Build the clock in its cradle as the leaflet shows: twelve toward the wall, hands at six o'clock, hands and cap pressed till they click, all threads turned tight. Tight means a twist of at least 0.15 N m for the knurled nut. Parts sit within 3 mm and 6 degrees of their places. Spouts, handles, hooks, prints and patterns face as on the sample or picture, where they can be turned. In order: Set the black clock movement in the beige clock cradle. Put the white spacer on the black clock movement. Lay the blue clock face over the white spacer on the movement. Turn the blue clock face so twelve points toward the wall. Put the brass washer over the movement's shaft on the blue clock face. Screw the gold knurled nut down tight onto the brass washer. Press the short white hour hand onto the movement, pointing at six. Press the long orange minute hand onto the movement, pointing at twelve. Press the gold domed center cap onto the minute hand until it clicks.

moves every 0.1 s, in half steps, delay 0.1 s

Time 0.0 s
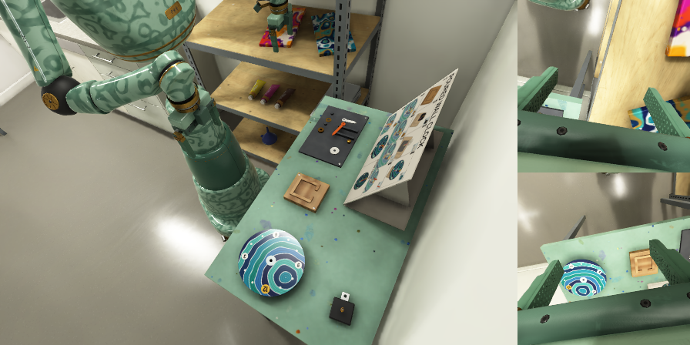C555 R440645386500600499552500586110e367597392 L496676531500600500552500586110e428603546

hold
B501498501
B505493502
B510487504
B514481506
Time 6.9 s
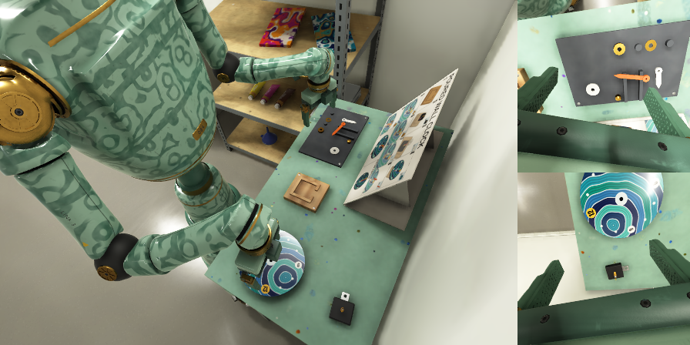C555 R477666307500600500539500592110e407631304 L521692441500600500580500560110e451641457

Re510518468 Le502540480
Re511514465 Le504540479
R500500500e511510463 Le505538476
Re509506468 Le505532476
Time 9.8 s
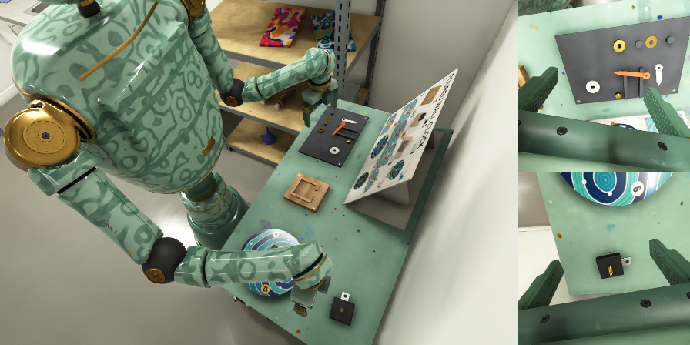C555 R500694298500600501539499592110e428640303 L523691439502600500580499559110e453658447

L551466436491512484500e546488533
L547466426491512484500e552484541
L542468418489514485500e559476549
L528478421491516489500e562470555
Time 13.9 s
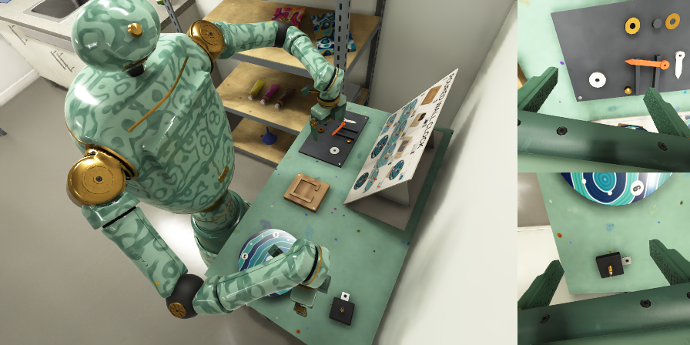C555 R500694298500600500539500592110e432664291 L528701431500600500580500560110e497643496

R498500501e506504482 Le505512502
Re504504488 L498502501
hold
hold
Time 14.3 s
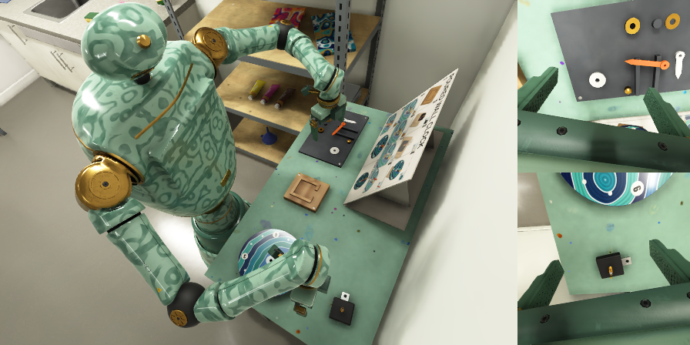C555 R500694298500600501539499592110e433665286 L528701431500600500580500560110e498646497

hold
hold
hold
R445424523500490500500 L504508494
R386348549498480501500 L506516489
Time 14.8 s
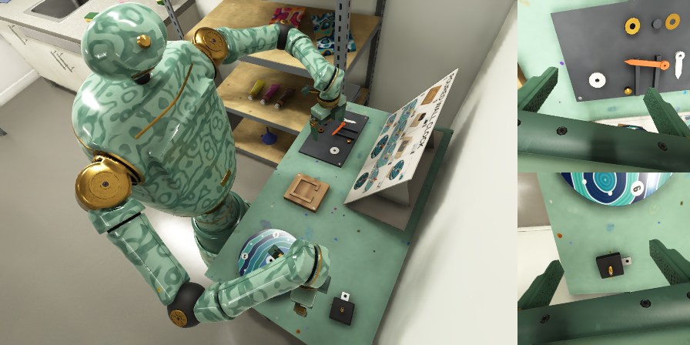C555 R500694298500600501539499592110e433665286 L528701431500600500580500560110e498646497

R392376538497464503500 L507526480500500500460
R478480505502440504500e495472483 L514542471500500500460
R554552478504420505466e522534521 L523550467500500500460
R581578466503412503500e535548537 L523540471499500498468
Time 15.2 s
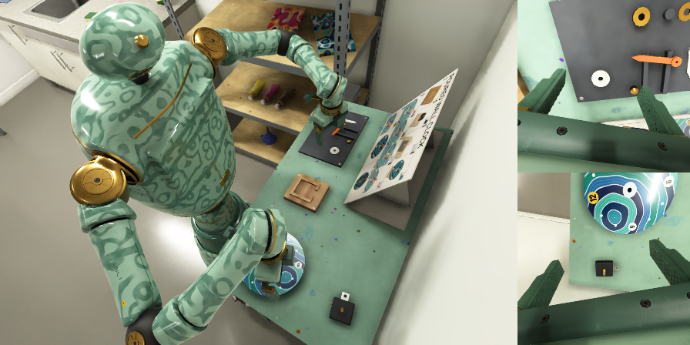C555 R484673304501600499511501599110e427646271 L529707427500600500580500560077e500651492

R583578466502408499500e537542543 L510520483
R581578466499406498500e543550558 L500506494
R581578465498408496500e548558575
R578578468501414497500e549548577
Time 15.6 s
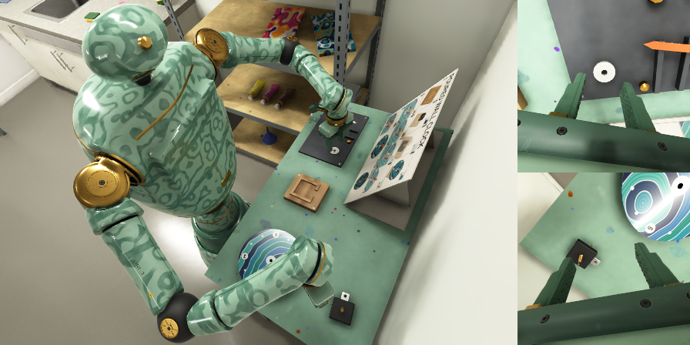C555 R503690296499600500445499583076e436656281 L533713423500600500580500560045e500655487

R567570473499424498500
R544548480497446497500
R525526487498468496500
R511510495
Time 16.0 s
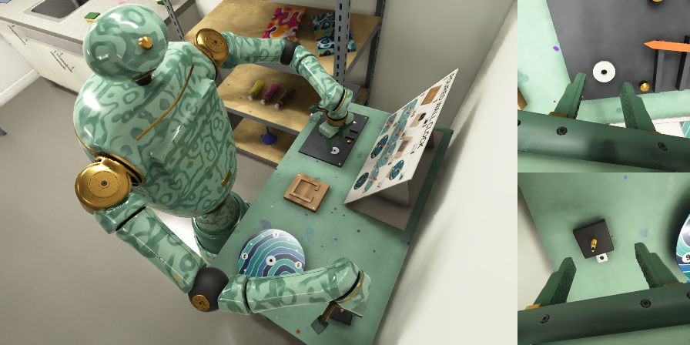C555 R517705290498600500409498542076e446661294 L533713422500600500580500560045e500655487

hold
R500500500497500499500
L498500501
hold
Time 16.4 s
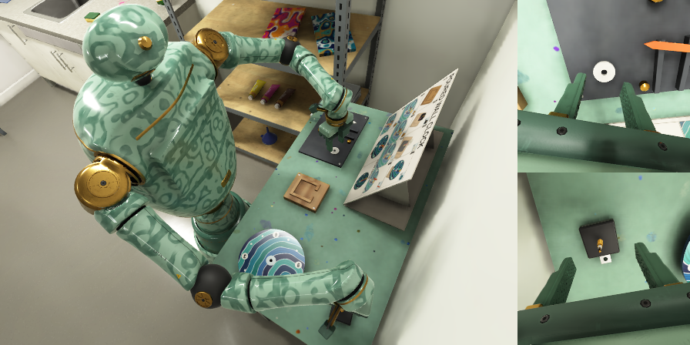C555 R518706290499600500407499537076e447661295 L533713422500600500580500560045e500655488

R500502500 L498502501
R501510497 L498506501
R501522497 L499516503
R503534497 L499526503
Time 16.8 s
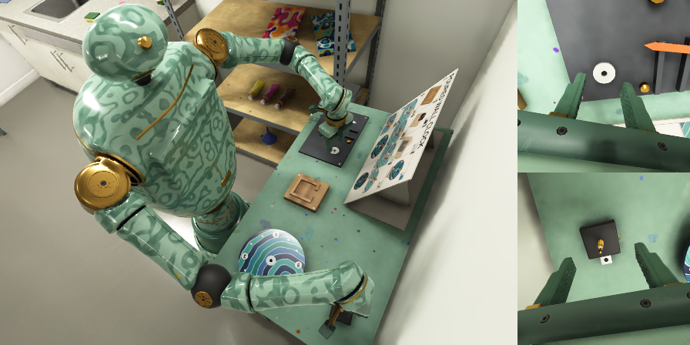C555 R518707289499600500407500537076e447661295 L533714423500600500580500560045e500656488

R503540497 L499532503
R501540497 L498530501
R499536498 L498524501
R500528500 L500514500
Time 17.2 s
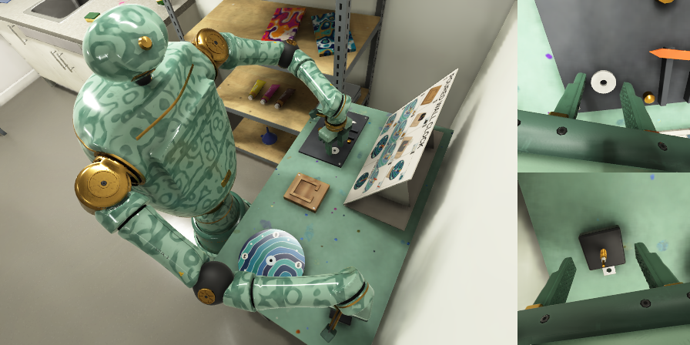C555 R519716289499600500407499537076e447662297 L532721423500600500580500560045e499659487

R500518500 L500506500
R500512500
hold
L500504500500500500500
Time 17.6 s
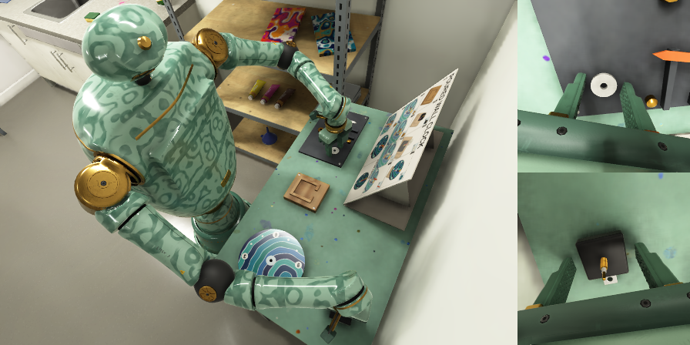C555 R519720288499600499407500537076e447663298 L532722423500600500580500560045e498659487

R500500500 L500504500500500500460
L500504500500500500460
L500504500500500500460
L498504501499500498490
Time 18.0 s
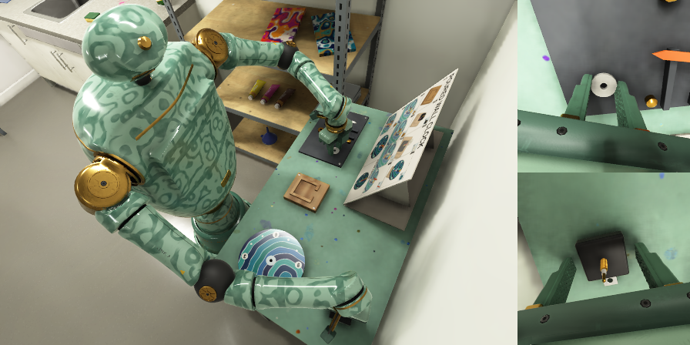C555 R519721288499600499407500537076e447663298 L532722423499600500580501560030e499659487

L498504501499500498490
L498504501500498500490
R500498500500500500460
R500498500500500500460
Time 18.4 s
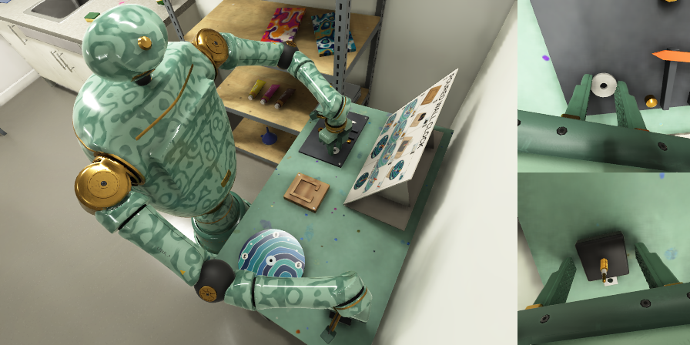C555 R519721288499600499407500537076e447663298 L533722423500600499580500560030e498659487

R500500500500500500460
R498500501500500500490
R498500501500500500490
R500500500500500500490
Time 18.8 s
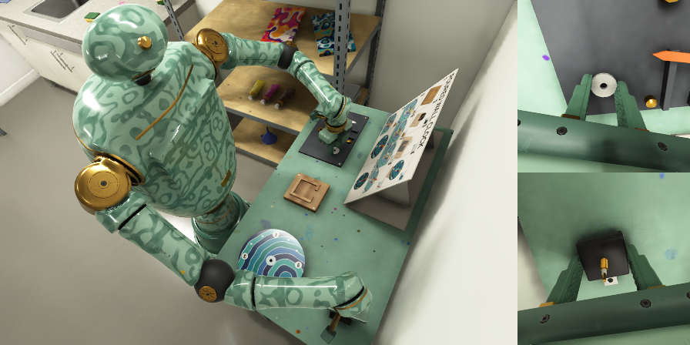C555 R519721288499600499407500537055e447663298 L533722423500600499580500560030e498659487

hold
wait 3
R500490500
R499480503500502500500
R491468515500508500500
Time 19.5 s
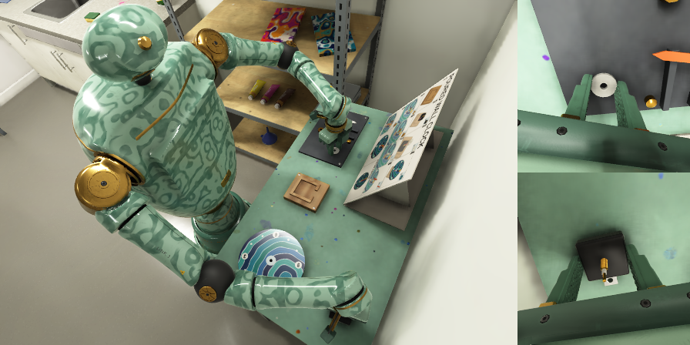C555 R519720289499600500407500537055e447663298 L533722423500600500580500560030e498659487

R481460532500518500500
R464466560500534500500
R449480586501548502500
R441486602501556502500
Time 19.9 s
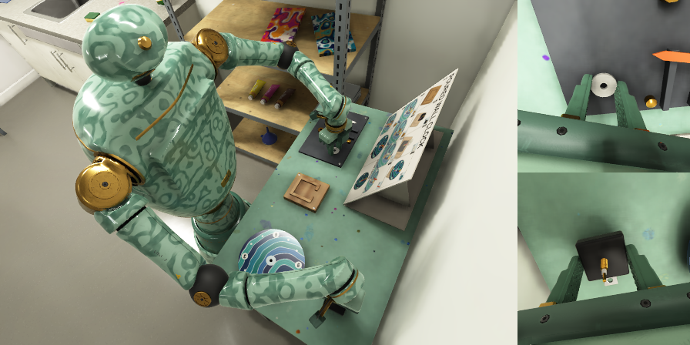C555 R514713296500600499414501551055e442667296 L533722423500600500580500560030e498659487

R437488608501560502500
R437490608501562502500
R437490610502562504500
R449492612502562504500
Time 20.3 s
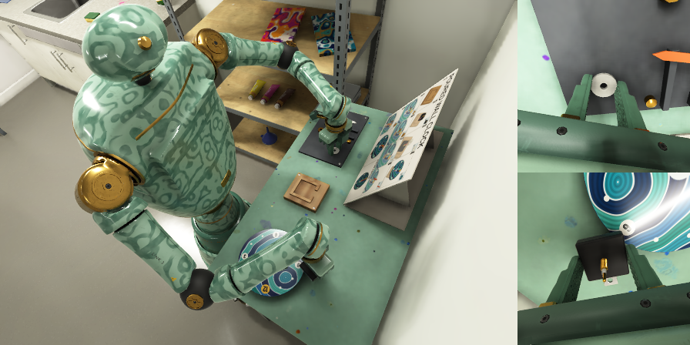C555 R501710319501600499444502583055e435674296 L533722423500600499580500560030e498659487

R465492614503560501500e523496519
R489494619503560501500e541496542
R510496624501562502500e558492562
R520498622500560500500e561490574
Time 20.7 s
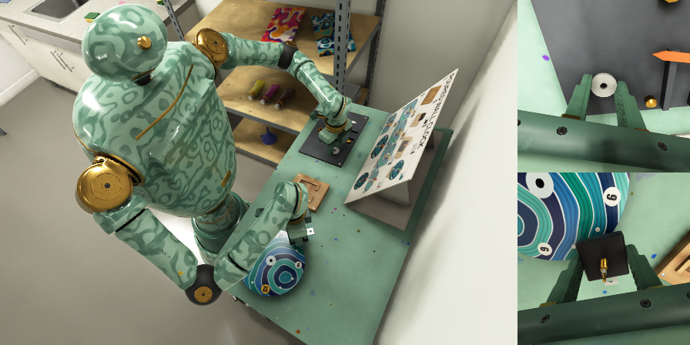C555 R494709344500600500488500599055e440673300 L533722423500600500580500560030e498659487

R523500623500560500500e556490583
R523498618500558500500e549488588
R522496612499554498500e539488590
R517498584501540497500
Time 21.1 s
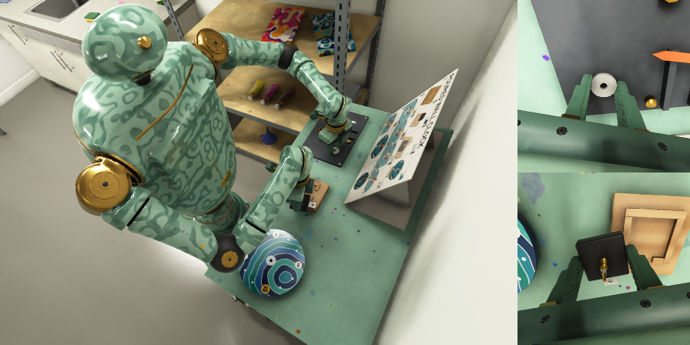C555 R499709371498600499534501594055e452670318 L533722423500600500580500560030e498659487

R512498556501526497500
R506498526502512499500
hold
hold
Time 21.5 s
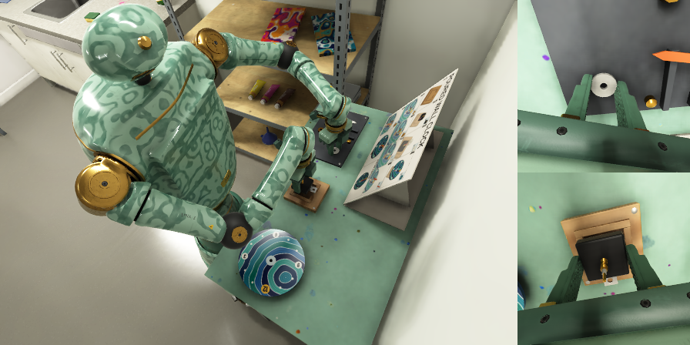C555 R501709384499600500553501585055e456668329 L533722423500600499580500560030e498659487

hold
R502504499
R504510498
R506514498500502500500
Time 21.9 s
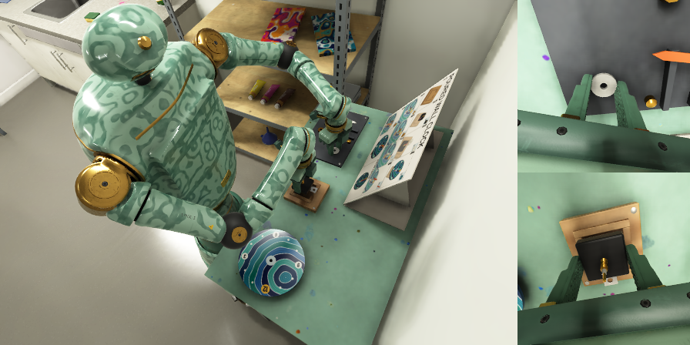C555 R502709384499600500553500585055e456668329 L533722423500600499580500560030e498659487

R507518497
R506514498
R504510500
R503510501499500498500
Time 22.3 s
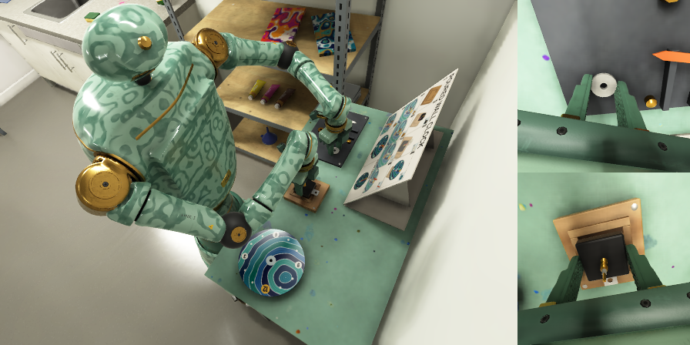C555 R503713383499600500554500584055e455670330 L533722423500600499580500560030e498659487

R500510500
R497510499
R499510498
R500508500
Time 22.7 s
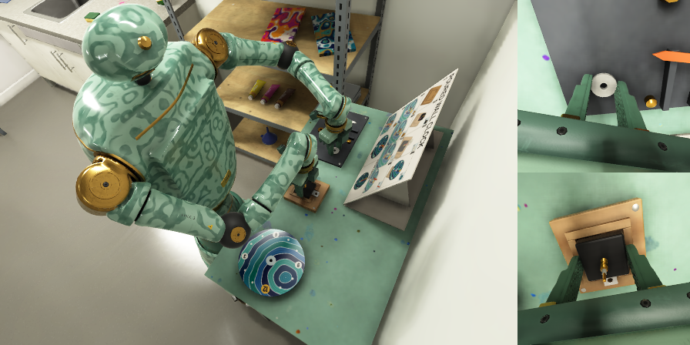C555 R503715383500600500554500584055e454671331 L533722423500600499580500560030e498659487

R500504500
R498504501
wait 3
R500502500
hold
R500500500501500502517
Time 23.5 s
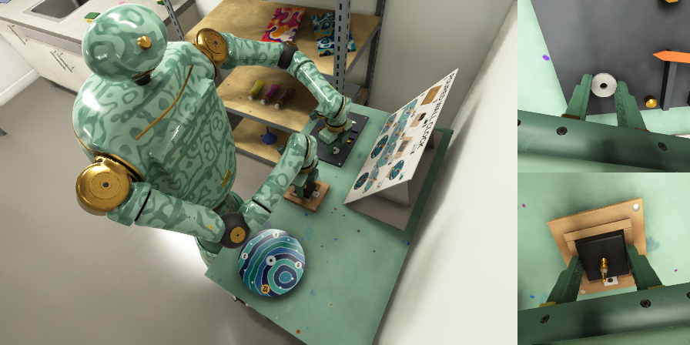C555 R503716383500600500554500584055e454671331 L533722423500600499580500560030e498659487

hold
hold
R498500501
R498498501
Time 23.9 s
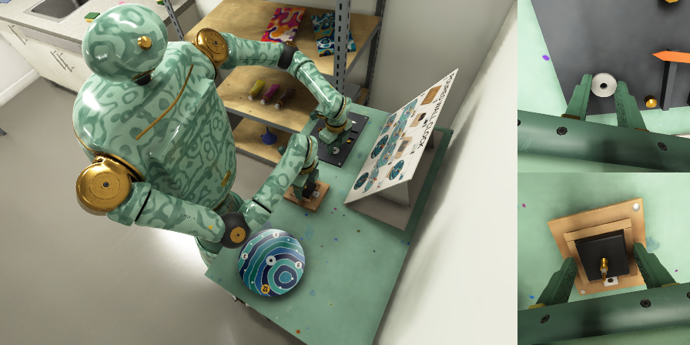C555 R503716383499600500554500584072e454671331 L533722423500600499580500560030e498659487

R500488500 L498496501
R500476500 L497486499
R499456498 L494468492
R498442494 L487454484
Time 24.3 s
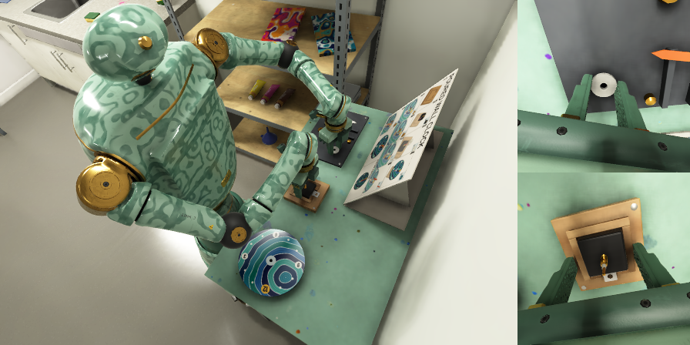C555 R503712383499600500554500584072e455670330 L532720423500600500580500560030e499659487

R487446479503500497500 L471446462
R476460458507500495500e489500442 L458446441
R462480434512500493500e460522419 L448450426
R452498414516500491466e432536405 L440456419
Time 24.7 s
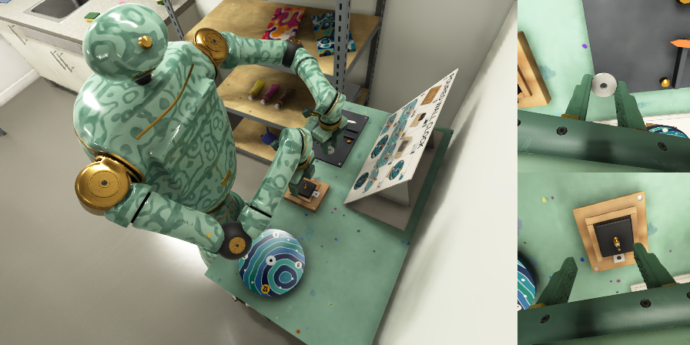C555 R500702377503600504554495584072e456667322 L525709413500600500580500560030e503656484

R446504406516500491500e412540402 L439468415
R442506403518500491500e397538408 L436480412
R444508402518500491500e386532417 L439486415
R444508402516500491500e378522429 L444488422
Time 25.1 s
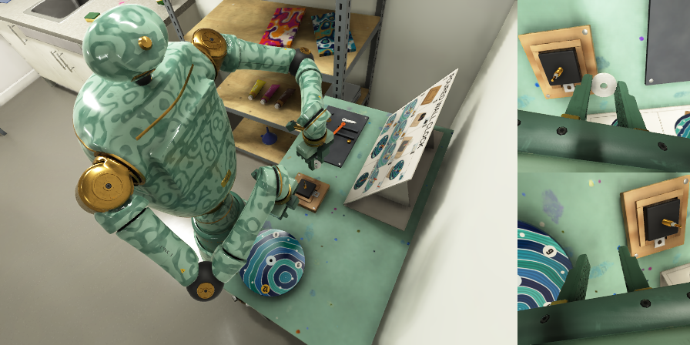C555 R488702356511598518553479582038e438675301 L511702394500600500580500560030e509655468

R444506402516500491500e372512436 L457492444
R443506404518500491500e369502446 L473496466
R443508404517500489500e364492452 L488498486
R446508406515500489500e368480464 L497498497
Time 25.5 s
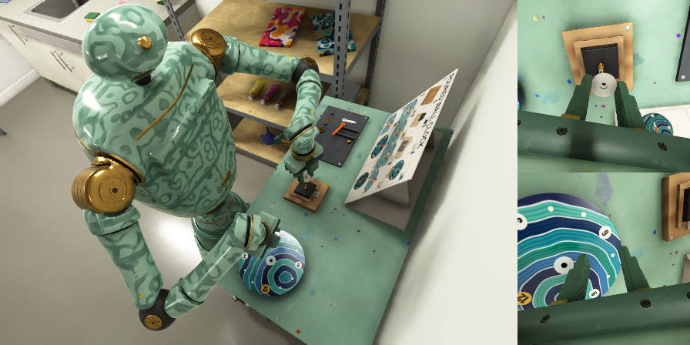C555 R476703334519593531550464579038e409678287 L503701383500600500580500560030e512656455

R446512406515500489500e375472476
R446516406517500489500e382468486
R449516408515500489500e399470496 L500500500
R455514417513500490500e422474504
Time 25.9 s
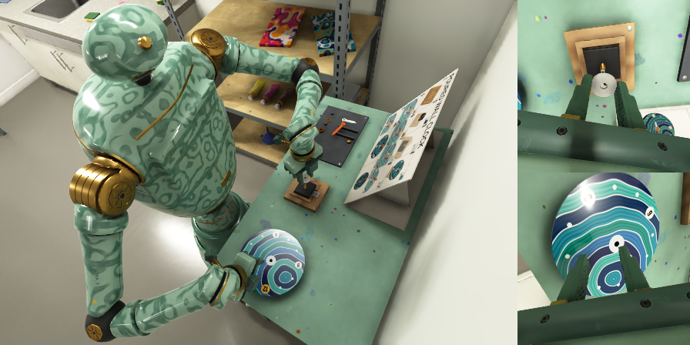C555 R463706313526587542547450573038e381672281 L503701383500600500580500560030e512656455

R466512438510500494500e448484506
R478508462507500497500e472492505
R491504482
hold
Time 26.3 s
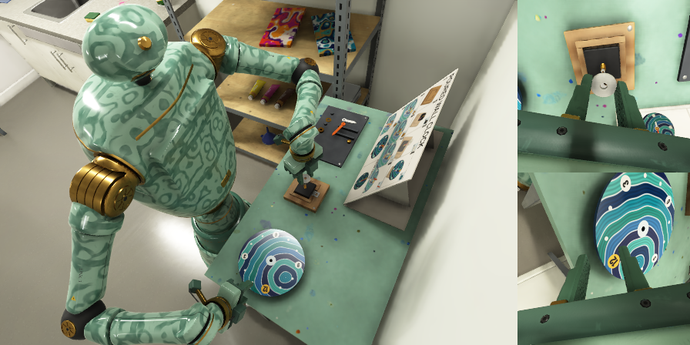C555 R457708301530582549544442569038e368668282 L503701383500600500580500560030e512656455

hold
hold
hold
L498502501
L498506501
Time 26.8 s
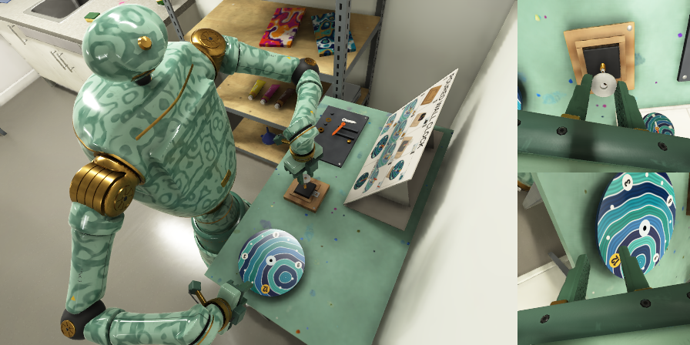C555 R457708301530582549544443569038e368668282 L503701383500600500580500560030e512656454

L496514502
L494518502
L494520502
L498520501
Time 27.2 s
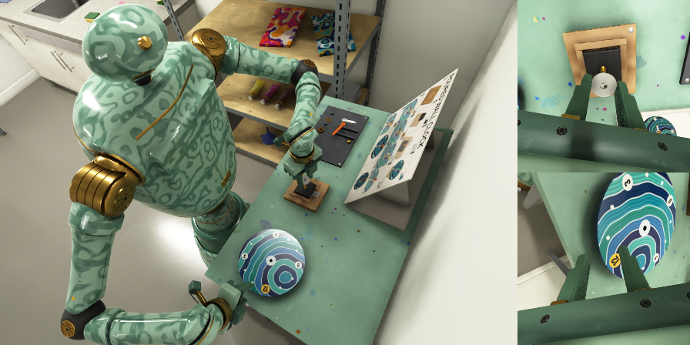C555 R457708301530582549544443569038e368668282 L503704383500600500580500560030e511657455

L500520500
L498520501
L498518501
L500518500
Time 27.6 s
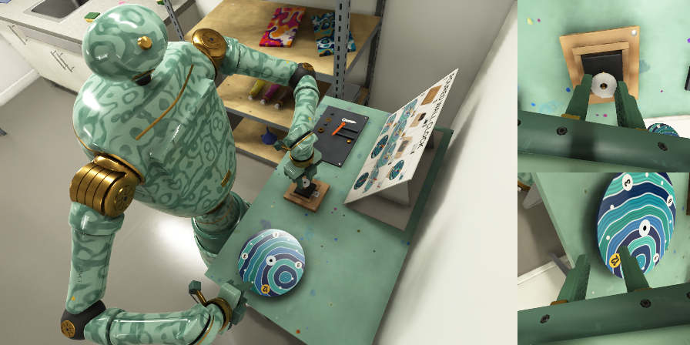C555 R457708301530582549544443569038e368668282 L502708383500600500580500560030e509660455

L500512500
L500506500
hold
hold
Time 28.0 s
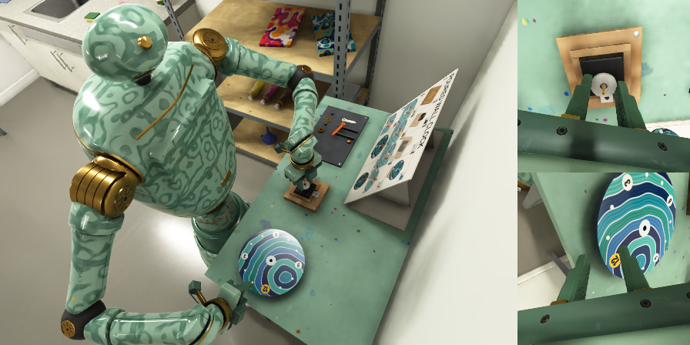C555 R457708301530582549544443569038e368668282 L503711383500600500580500560030e508662455

hold
L500504500
L500508500
L498512501
L498514501
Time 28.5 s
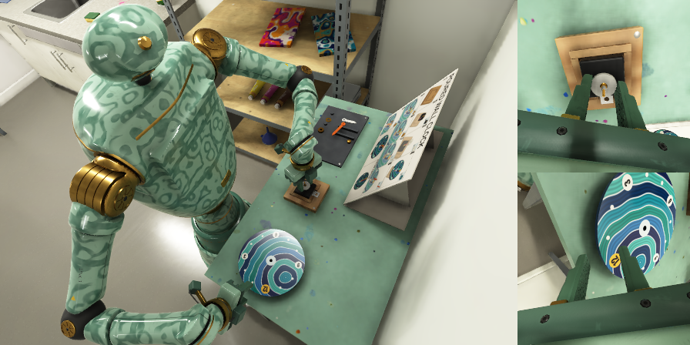C555 R457708301530582549544443569038e368668282 L503712383500600500580500560030e508663455

L500512500
L500508500500500500512e492510501
Le494508500
hold
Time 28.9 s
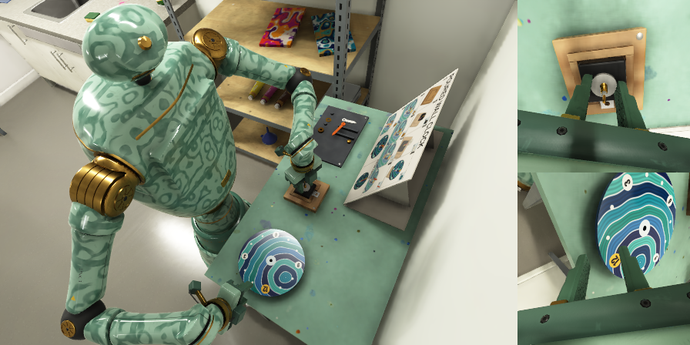C555 R457708301530582549544443569038e368668282 L502715383500600500580500560041e506665456

hold
L501498502
L501490502
L500476500
L498458496
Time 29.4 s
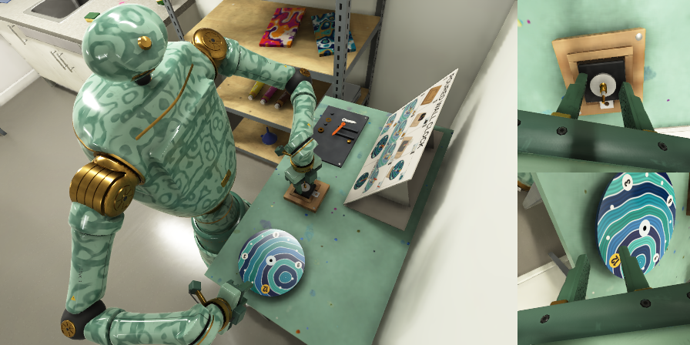C555 R457708301530582549544443569038e368668282 L503714383500600500580500560042e506665456

L496446491496498502500
L485454469487492510500
L472472442477484518500e492514482
L462492414468476526500e473544472
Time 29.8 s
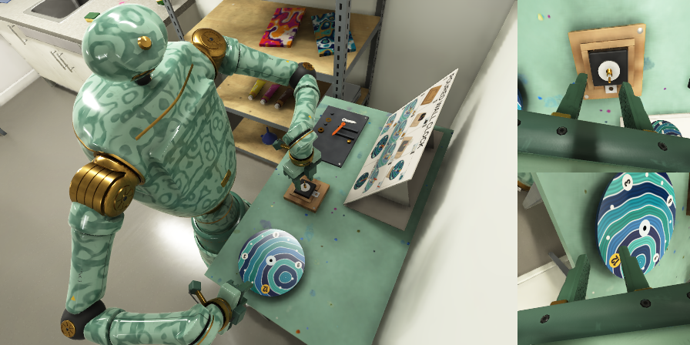C555 R457708301530582549544443569038e368668282 L501704380497600495578505562042e510660454

L455510395462472533497e457564470
L453520392461472536500e445570471
L458522403463472535500e440566475
L469518431472480527500
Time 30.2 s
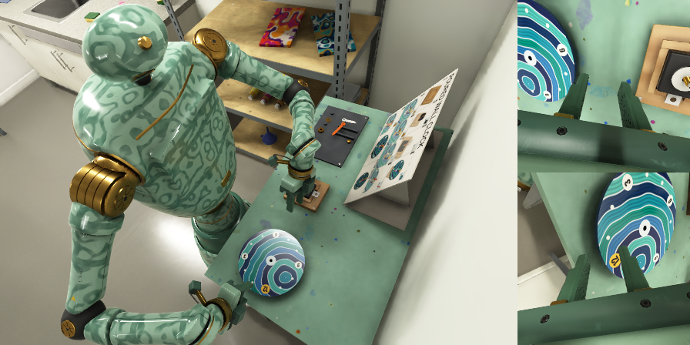C555 R457708301530582549544443569038e368668282 L492705358477592467559540570039e501671447

L481514458483488516500
L492508480490494508500
hold
hold
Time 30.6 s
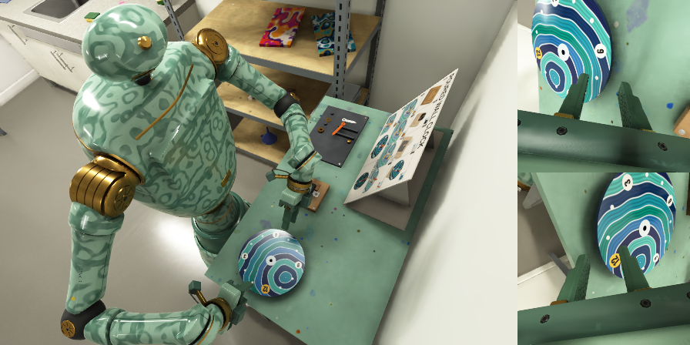C555 R457708301530582549544443569038e368668282 L487708348469582452544557569039e494678444

L498500501
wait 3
L498498501
hold
hold
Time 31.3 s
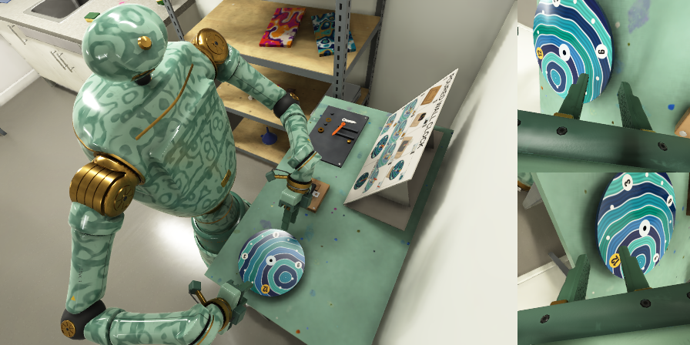C555 R457708301530582549544443569038e368668282 L487708348469582452544558569039e494679444

hold
R502504504 L497506497
R507508506 L495512493
R510514509 L494518490
R513520510 L493522488
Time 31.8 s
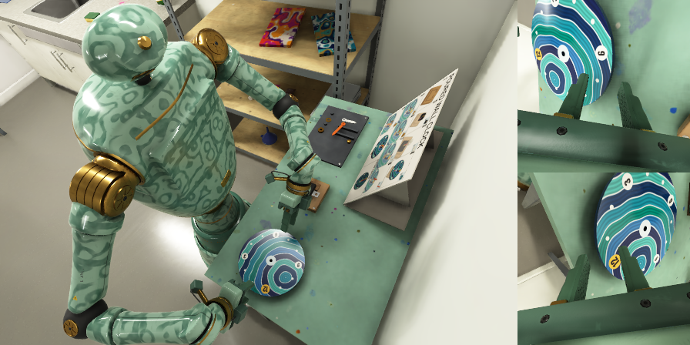C555 R458710302530582549544443569038e369669283 L486710346469582452544558569039e493679444

R511522511 L491522489
R510522513 L490522487
R507520512 L493520488
R506518510 L494518490
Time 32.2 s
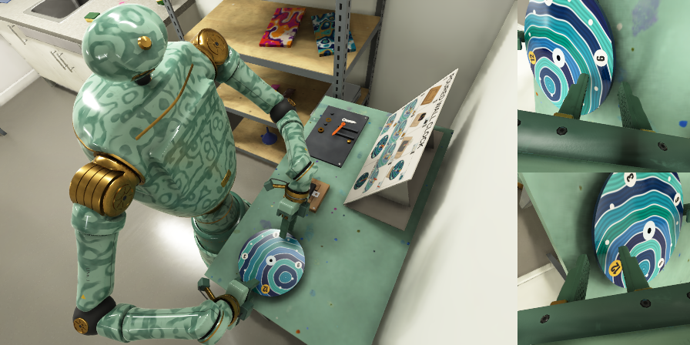C555 R460715305530582549544443569038e371673285 L484715344469582452544558569039e491681441

R504512509 L495512493
R503506507 L497506497
L497504499
R500500500
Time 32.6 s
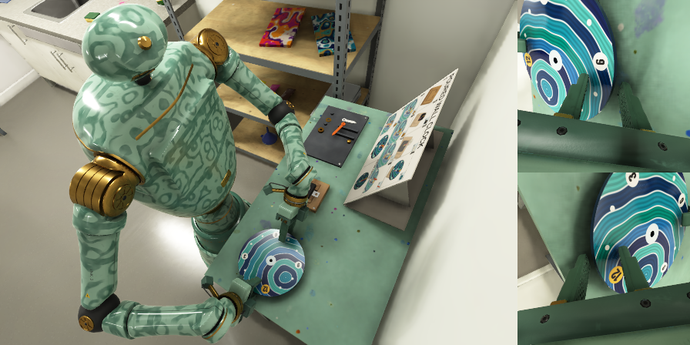C555 R461717306530582549544443569038e372675286 L483718342469582452544558569039e489682440

hold
R500500500499502498497 L500498500500500500497
hold
R498498501500500500497
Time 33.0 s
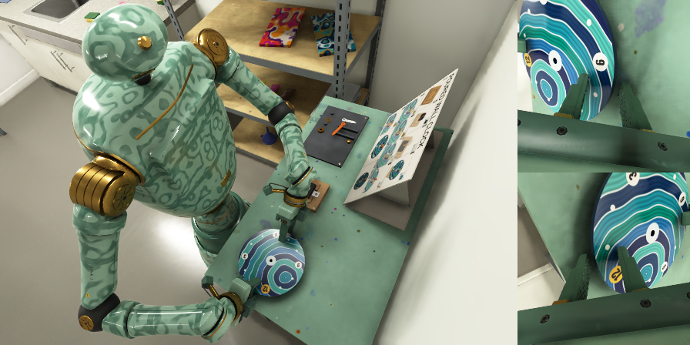C555 R461718306531582548544443569035e372675287 L483718342469582452544558569036e489682440

L500500500500500500497
R500500500500500500497
L498500501500500500497
R498500501500500500497
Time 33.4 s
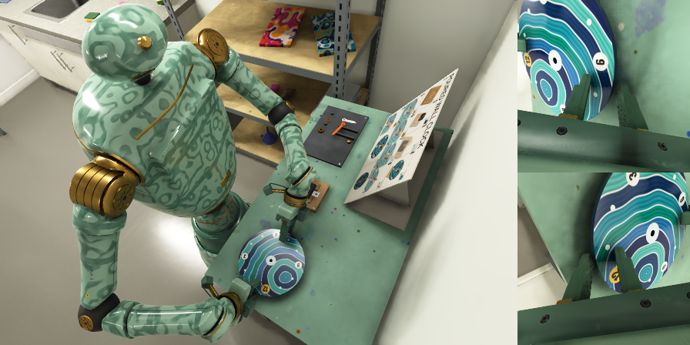C555 R461718306531582548544443569029e372675287 L483718342469582452544558569030e489682439

R498498501 L501498502500500500497
R498500501500500500497
L500500500500500500497
R500500500498500501497
